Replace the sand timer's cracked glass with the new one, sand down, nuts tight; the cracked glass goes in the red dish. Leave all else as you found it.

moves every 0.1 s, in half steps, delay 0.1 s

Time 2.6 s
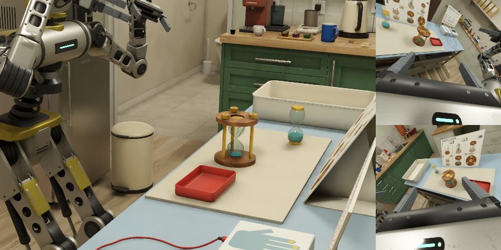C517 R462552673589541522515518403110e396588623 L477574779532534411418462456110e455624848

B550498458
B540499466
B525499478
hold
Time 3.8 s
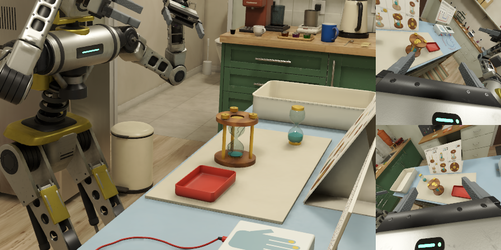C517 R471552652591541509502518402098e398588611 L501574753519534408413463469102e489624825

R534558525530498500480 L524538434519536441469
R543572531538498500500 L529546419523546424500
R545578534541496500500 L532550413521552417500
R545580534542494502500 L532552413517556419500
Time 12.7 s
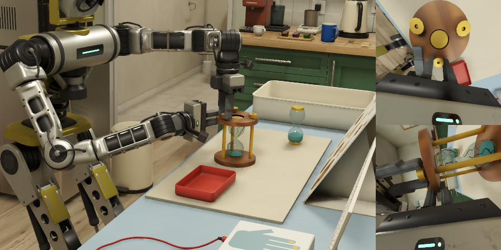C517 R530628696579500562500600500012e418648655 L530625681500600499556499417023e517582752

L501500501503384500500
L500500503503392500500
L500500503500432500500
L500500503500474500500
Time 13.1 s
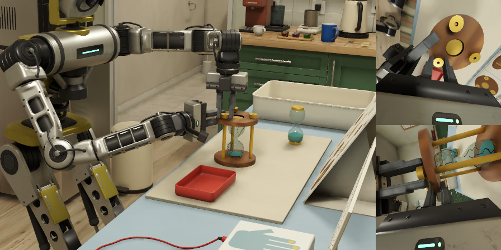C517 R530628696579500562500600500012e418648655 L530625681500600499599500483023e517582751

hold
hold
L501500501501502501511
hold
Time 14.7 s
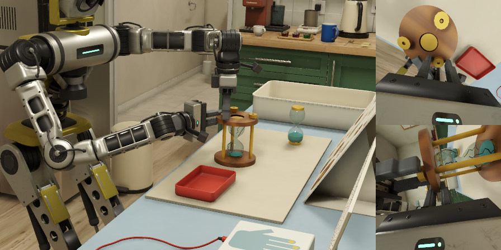C517 R530628696579500562500600500012e417648655 L530625681500600500486500401034e517582751

L500500500499618501500
L500500500499618501500
L500500500500618500500
L500500500500618500500
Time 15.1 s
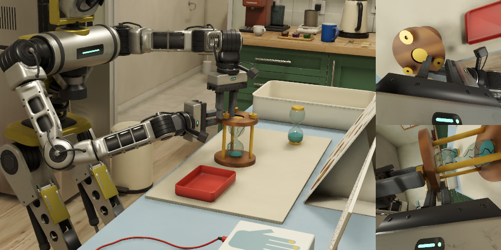C517 R530628696579500562500600500012e418648655 L530625681500600500414500449034e517582751

L500500500500618500500
L500500500499618501500
L500500500499618501500
L500500500500618500500
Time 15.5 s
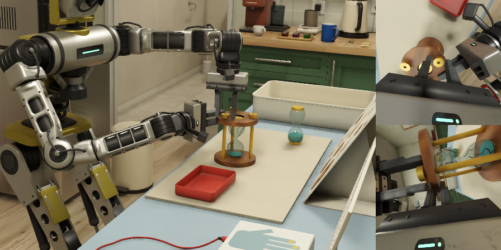C517 R530628696579500562500600500012e418648655 L530625681500600500406500535034e517582751

L500500500500618500500
L499500499500618500500
L500500500499618501500
L500500500499618501500
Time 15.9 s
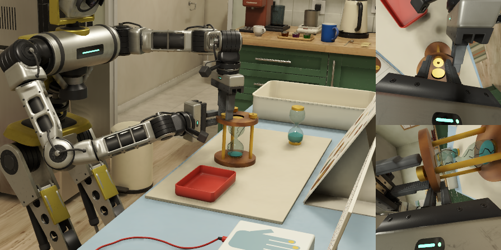C517 R530628696579500562500600500012e418648655 L530625681500600500468500595034e517582751

L500500500500618500500
L500500500500618500500
L500500500500618500500
L500500500499618501500
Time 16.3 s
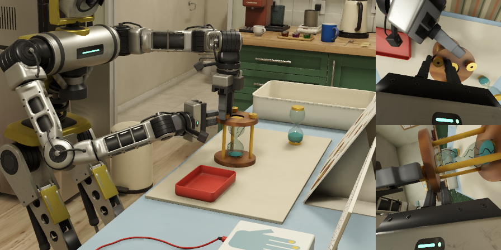C517 R530628696579500562500600500012e417648655 L530625681500600500554500584034e517583751

L500500500499610501466
L500500500500568500500
L500500500500524500500
hold
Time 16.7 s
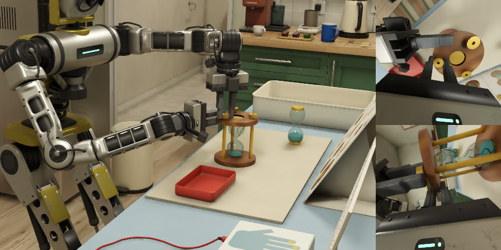C517 R530628696579500562500600500012e417648655 L530625681500600500594500535023e517583751

L500500500500492500500
L500500500500450500500
L500500500501406499500
L500500500501386499500
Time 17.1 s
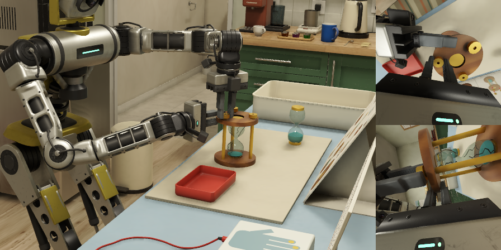C517 R530628696579500562500600500012e418648655 L530625681500600500582500558023e517583751

L501500501501382499500
L501500501500382500500
L501500501501382499500
L500500500501382499500
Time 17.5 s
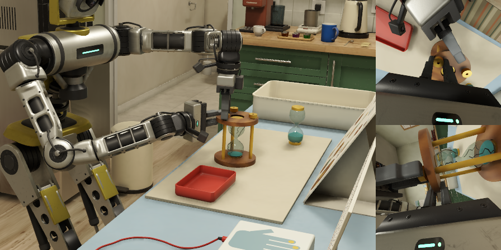C517 R530628696579500562500600500012e418648655 L530625681500600500507501600023e517583751

L500500500501382499500
L501500501500382500500
L500500503500382500500
L499500501501382501500
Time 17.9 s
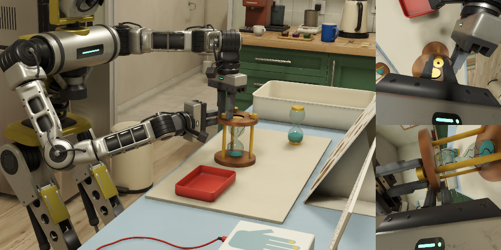C517 R530628696579500562500600500012e418648655 L530625681500600499427500568023e517583752

L500500500503382500500
L500500500503382500500
L500500500500382500500
L500500503500382500500
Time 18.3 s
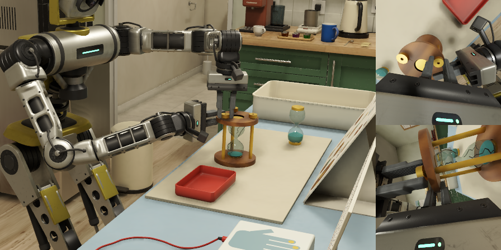C517 R530628696579500562500600500012e418648655 L530625681500600500401500486023e517583751

L500500500500382500500
L500500500500382500500
L500500500500382500500
L500500500500382500500
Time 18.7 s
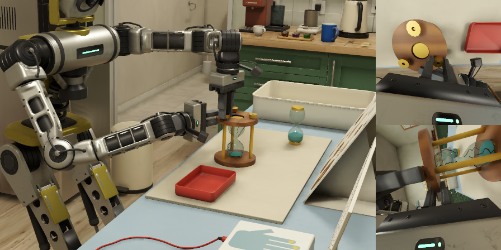C517 R530628696579500562500600500012e418648655 L530625681500600500449500414023e517583751

L500500500501382501500
L501500501501382501500
L499500501501382499500
L499500501501382499500
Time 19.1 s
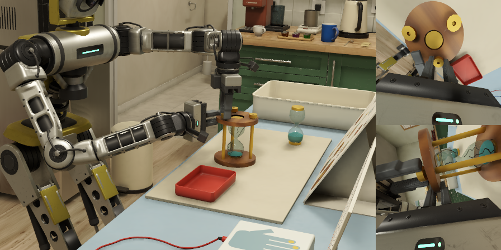C517 R530628696579500562500600500012e418648655 L530625681500600499535500406023e517583751

L500500500501382501500
L500500500501382501500
L500500500501390501500
L499500501500432500500
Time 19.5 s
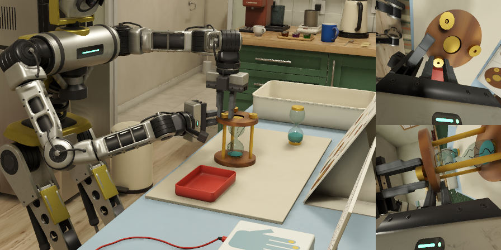C517 R530628696579500562500600500012e418648655 L530625681500600500594500467023e517583751

L499500501500476500500
hold
hold
L501500501501500501511
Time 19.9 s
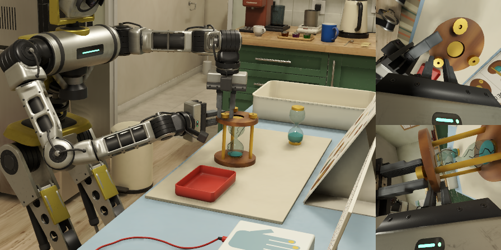C517 R530628696579500562500600500012e417648655 L530625681500600499599500487023e517583752

hold
hold
hold
L499498499500508500500
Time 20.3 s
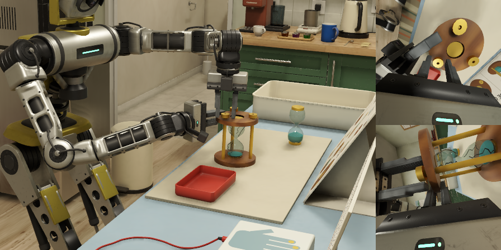C517 R530628696579500562500600500012e417648655 L530625682500600500599500487034e517583751

L499500499500550500500
L500500500500594500500
L500500500500614500500
L500500500499618501500
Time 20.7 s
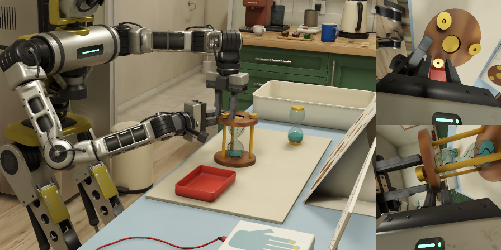C517 R530628696579500562500600500012e417648655 L530625681500600500582500443034e517583751

L500500500499618501500
L501500501499618499500
L500500500499618499500
L500500500500618500500
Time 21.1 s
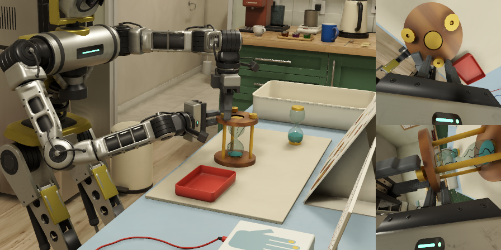C517 R530628696579500562500600500012e417648655 L530625681500600500507500400034e517583751

L500500500500618500500
L500500500499618501500
L500500500499616501500
L500500500500616500500
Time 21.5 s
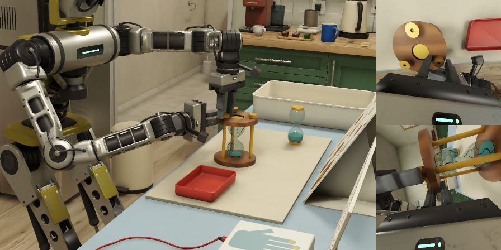C517 R530628696579500562500600500012e417648655 L530625681500600500427500432034e517583751

L500500500500618500500
L500500500500618500500
L500500500499618501500
L500500500499618501500
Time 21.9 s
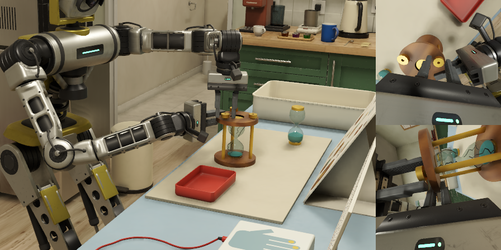C517 R530628696579500562500600500012e417648655 L530625681500600500401500513034e517583751

L500500500500618500500
L500500500500618500500
L499498499499618501500
L500498500499618501500
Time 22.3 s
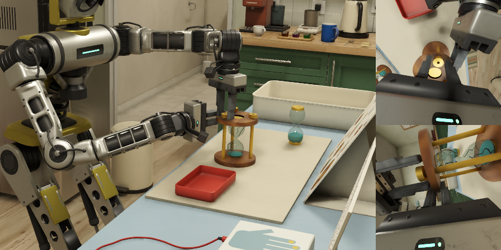C517 R530628696579500562500600500012e417648655 L530625681500600500448500586034e517583751

L500500500500618500500
L500500500500618500500
L500500500500618500500
L500500500499618501500
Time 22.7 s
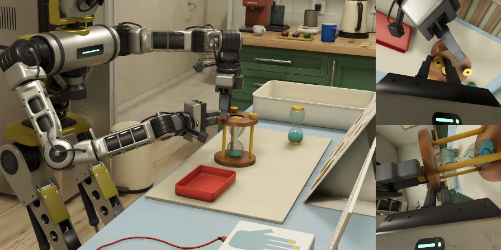C517 R530628696579500562500600500012e417648655 L530625681500600500534500594034e517583751

L500500500499618501500
L500500500500608500466
L500500500500568500500
L500500500500524500500
